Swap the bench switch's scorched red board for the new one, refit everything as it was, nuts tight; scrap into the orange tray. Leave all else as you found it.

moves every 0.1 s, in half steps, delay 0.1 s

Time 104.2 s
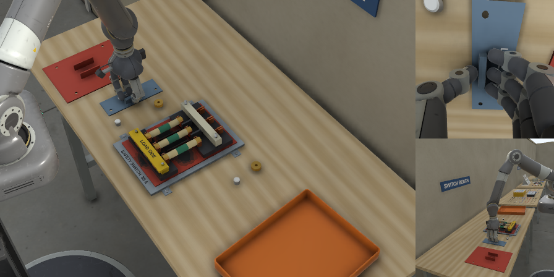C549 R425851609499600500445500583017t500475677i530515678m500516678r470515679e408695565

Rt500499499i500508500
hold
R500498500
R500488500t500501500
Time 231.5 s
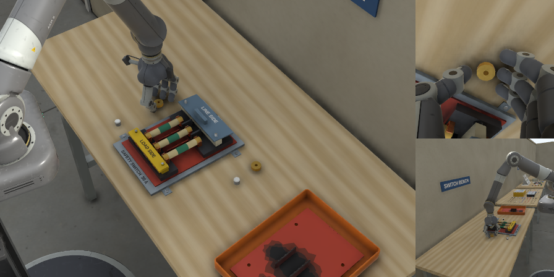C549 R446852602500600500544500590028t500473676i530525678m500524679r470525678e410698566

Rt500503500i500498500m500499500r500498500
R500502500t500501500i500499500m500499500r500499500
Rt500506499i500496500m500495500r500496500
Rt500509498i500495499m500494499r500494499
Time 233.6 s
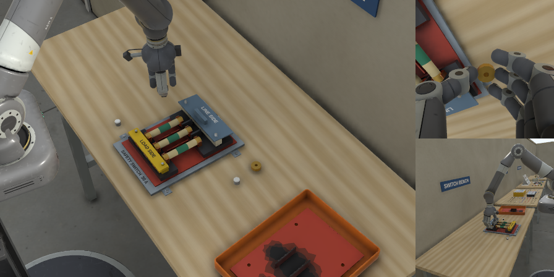C549 R454831598500600502475498597024t500478675i530518677m500525679r470517677e416684549

R534470482502414501500e532490454
R532472481501414503500e532494456
R532472481501416503500e535496453
R534472480501416503500e534498455
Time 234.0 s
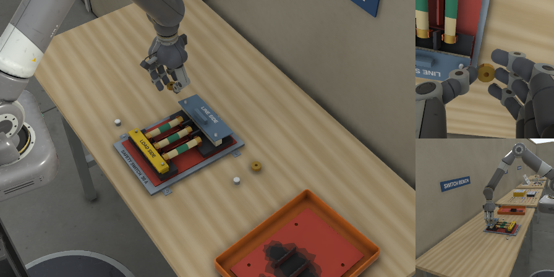C549 R462824593497600502416496554024t500478675i530518677m500525679r470517677e424682539

R534472482501418503500e531500460
R531476483501422503500e527504465
R526492486501434503500
R518510489499448502500
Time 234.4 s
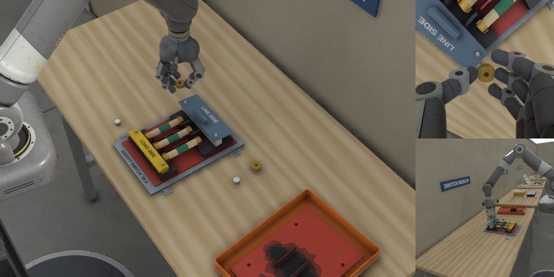C549 R468820590494600501400494507024t500478675i530518677m500525679r470517677e430683531

R513536494500464500500
R508552496500480500500
R503546499500492500500m500489497
R501530498
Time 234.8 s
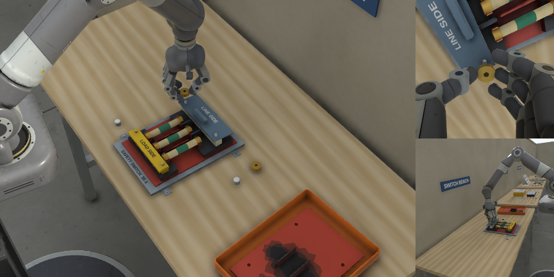C549 R470829589494600499401494488024t500478675i530518677m500525679r470517677e435690532

R498514499
hold
R500500500500500500500
hold
hold
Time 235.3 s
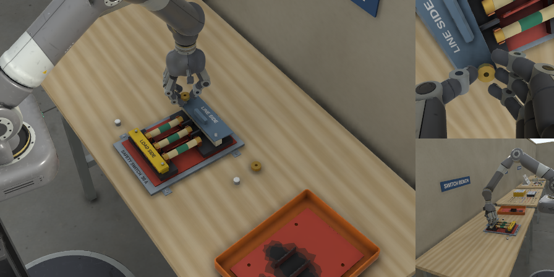C549 R470831589494600499401494488024t500478675i530518677m500525679r470517677e436691532

R500502500
R500504500
R501506498
R499508497
R498508499
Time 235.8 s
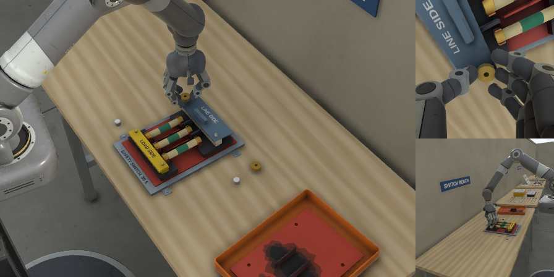C549 R470833588494600499401494488024t500478675i530518677m500525679r470517677e437691533

R500508500
R500508500500498500500
R500508500
hold
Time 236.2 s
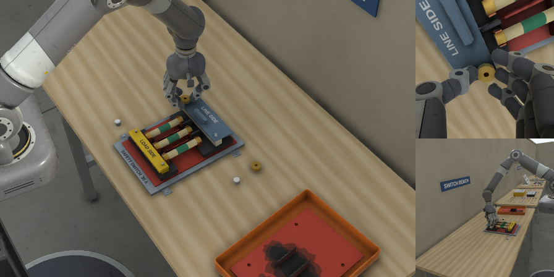C549 R470835588494600499401494487024t500478675i530518677m500525679r470517677e437693533

hold
R500502500500508500500i500499500m500488496
R500502500500550500500
R499502497500594500500
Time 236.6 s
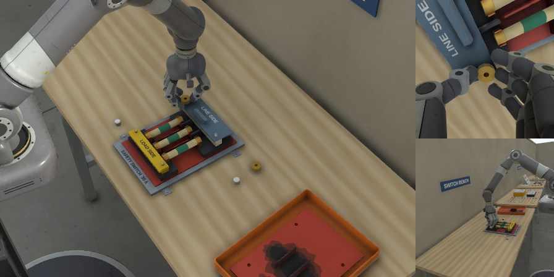C549 R470835588494600501401494513024t500478675i530517677m500525679r470517677e436692534

R499502497501614498500
R498502499501618498500
R498500499498616499500e462486538
R498502499498616499500
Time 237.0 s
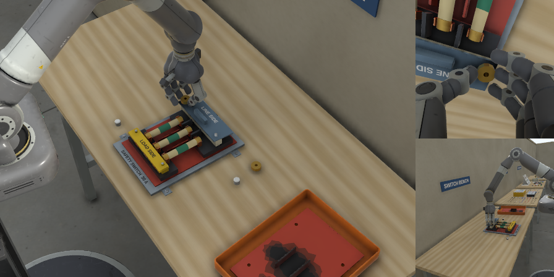C549 R469835588497600504439495579024t500478675i530517677m500525678r470517677e430689540

R497502501498616499500
R497500501500616500500
R497502501498616499500
R497502501498616499500e451504551
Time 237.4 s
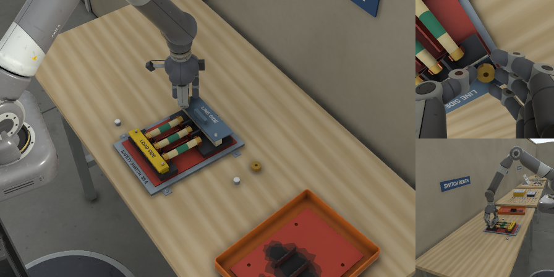C549 R469835588501600504535496594024t500477675i530517677m500524678r470517677e421687549

R497502501498616499500
R499502502499616502500
R499502502499616502500
R499502502499616502500
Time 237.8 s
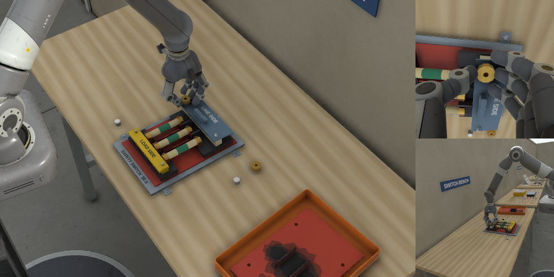C549 R468835588502600501595497530024t500477675i530517677m500524678r470517677e411690559

R499502502500616500500
R499502502499614502500e456530548
R501502503499614502500
R501502503499616502500
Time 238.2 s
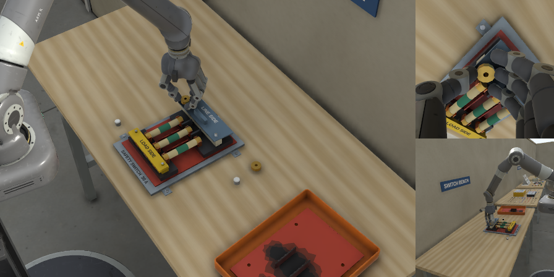C549 R469835589501600499583498445024t500477675i530517677m500524678r470517677e401695569

R502502501500616500500
R502502501502616501500
R502502501502616501500
R502502501502616501500
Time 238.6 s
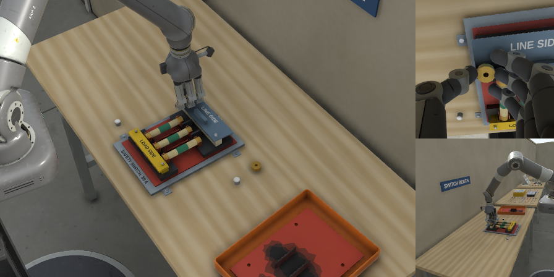C549 R469835589500600499520499402024t500477675i530517677m500524678r470517677e394703576

R500502500500616500500
R500502500500608500500t500505499m500491498
R500500500500566500500t500502500m500497499
R500498500500514500500t500499500i500501500m500501500r500501500
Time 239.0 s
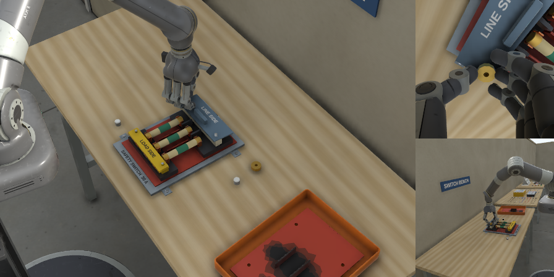C549 R469835589500600499449499414025t500477676i530517677m500525678r470517677e388710582

R500496500502454501500t500498500i500503500m500502500r500503500e508482490
R498492499502410501500t500496500i500504500m500503500r500504500
R498492499500390500500t500495500i500505500m500503500r500505500
R499496497500384500500t500494500i500508501m500504499r500508501
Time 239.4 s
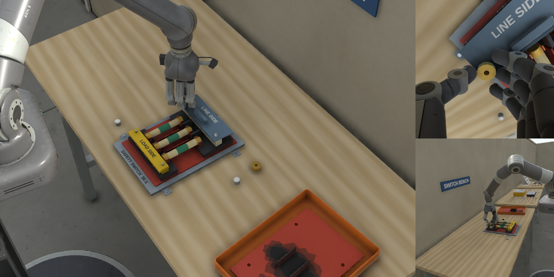C549 R469834589500600500514500401033t500473676i530521677m500529679r470522677e392704577

R499500497500384500500i500508501m500502499r500507501
R498500499500384500500m500499500r500506501
R498498499500384500500
R499498497500384500500t500499500
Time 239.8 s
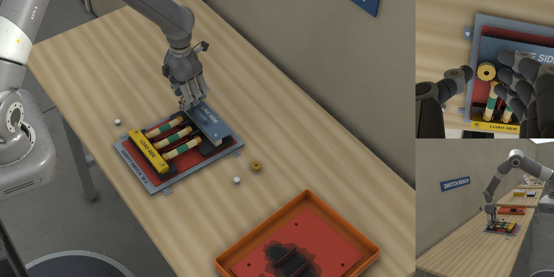C549 R468834589500600500587500450037t500469676i530528677m500529678r470528678e400696569

R501500498500384500500i500501501
R501500498500386500500e535480465
R501500498500386500500
R499498497500384500500
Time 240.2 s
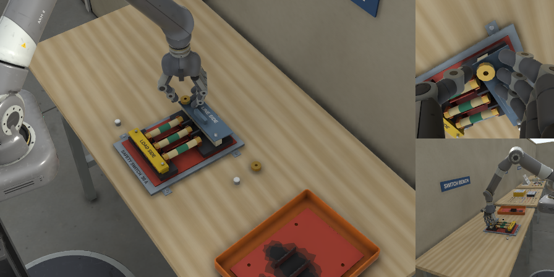C549 R468834589501600500593499536036t500469676i530529678m500529678r470529678e409691561

R501500496499384502500
R501500496499386502500
R503500499500386500500
R503500499500384500500e530494468
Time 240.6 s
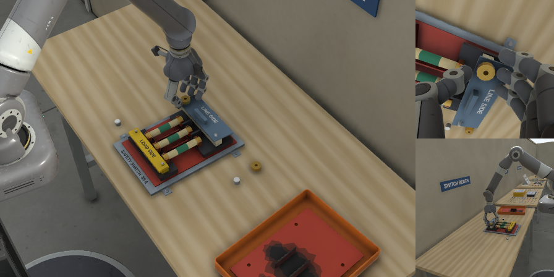C549 R469834588500600500530500595036t500469676i530529678m500529678r470529678e417688552

R503500499500384500500
R502500501500386500500
R502500501499386502500
R502502501499386502500
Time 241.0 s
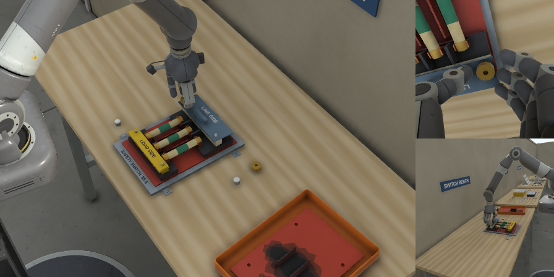C549 R469834588500600500454500589036t500469676i530529678m500529678r470529678e424688545

R502504501500384500500
R502504501500384500500t500503500i500496500m500496500r500497500
R499502502500386500500t500505500i500494500m500494500r500490500e526508473
R499502502500392500500m500494500r500495500
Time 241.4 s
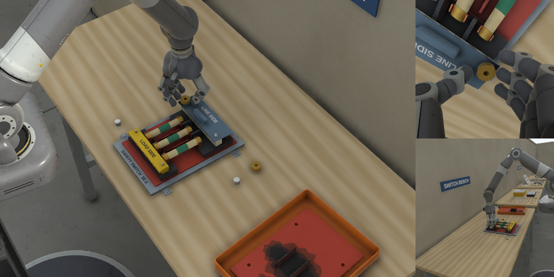C549 R470834588500600500402500519033t500471676i530526678m500527679r470526678e431689538

R500502500500430500500t500505500i500494499m500499499r500495500
R500500500500474500500t500505500i500495500r500497500
R500500500t500505500
Rt500501500i500500499m500496500r500500499
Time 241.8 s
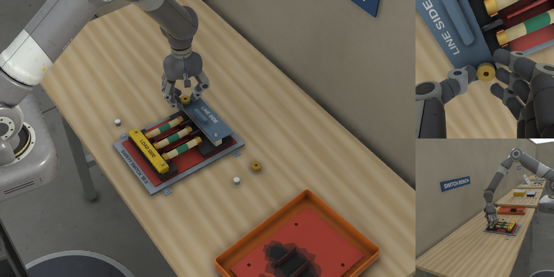C549 R470835589500600500401500487027t500476676i530520678m500527678r470520678e434690536

R500500500500508500500t500504498i500499499m500494499r500499499
R498500499500546500500t500507497i500497499m500492499r500498499
R499500497502590501500t500508497i500497499m500493498r500497499
R499500497500612500500t500508497i500497499m500492498r500496499
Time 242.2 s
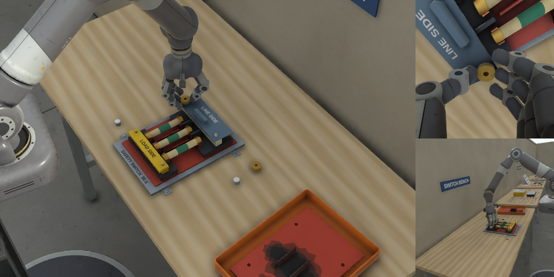C549 R469835588500600500403500523025t500477675i530518677m500525679r470519677e431689538

R499500497500616500500e466494537
R498500499500616500500
R498500499500616500500i500499500r500499500
R498500499500616500500
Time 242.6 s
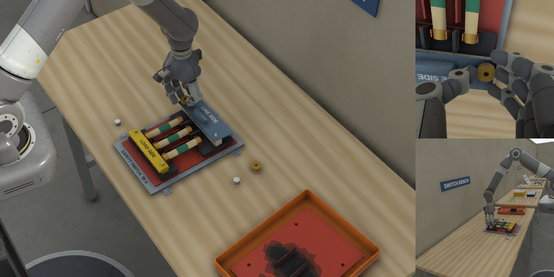C549 R469835588500600500467500595024t500478675i530516676m500525679r470516676e425688545

R497500501500616500500
R497500501500616500500m500491498
R497500501500616500500e461504542
R497500501500616500500
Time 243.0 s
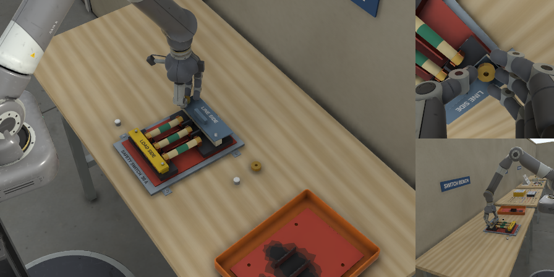C549 R469835588500600500554500584024t500477675i530516676m500525679r470516676e417689553

R497500503498616499500
R499500504500616500500
R499500502500614500500
R499500502500614500500
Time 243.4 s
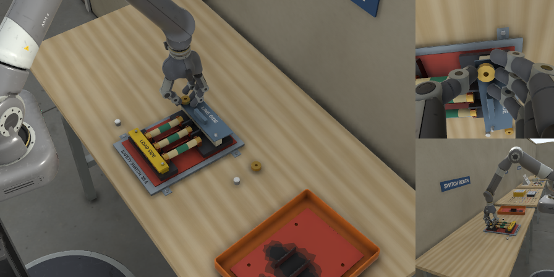C549 R468835588500600500599500511024t500478675i530516676m500525679r470516676e409691561

R501500503500616500500
R501500503500616500500
R501500503500614500500e458530543
R501500503500616500500
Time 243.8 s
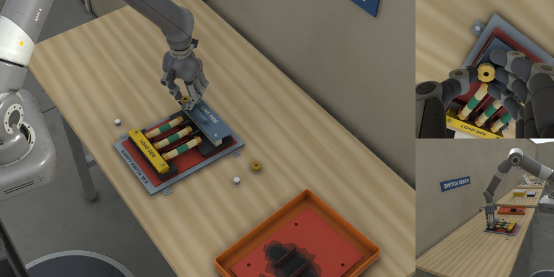C549 R469835589500600500578500438024t500478675i530516676m500525679r470516676e400697570

R502502501500616500500
R502502501500616500500
R502500501500616500500
R503500499500612500500
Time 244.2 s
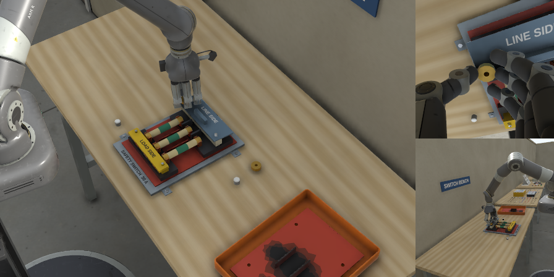C549 R469835589500600500500500400024t500478675i530516676m500525679r470516676e392704578

R503502499500608500500t500506499m500491497
R500500500500572500500t500502499m500496499e473534523
R500498500t500499500m500501500
R498496499500466500500t500498500i500502500m500502500r500502500
